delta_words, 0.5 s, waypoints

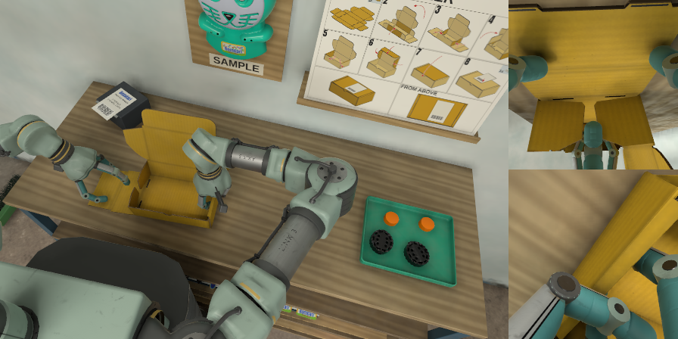R -68 848 449, 6 100 1, -99 6 15, 34, tips 0 33 89, 13 15 148, -16 14 145. L -358 854 497, 55 84 -5, -27 23 94, 85, tips 0 57 146, 39 -26 145, -42 -24 146. Base. Camera 884, 3 84 54, 100 -4 0

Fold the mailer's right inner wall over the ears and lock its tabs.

R right 5 down 21 near 4 tipnear 1 tipright 1 open 10t500496513i518491496m488489502 L left 5 down 28 near 7 tipnear 4 ccw 1 tipleft 1 open 15t500501501i523498501m500499500 B500500500
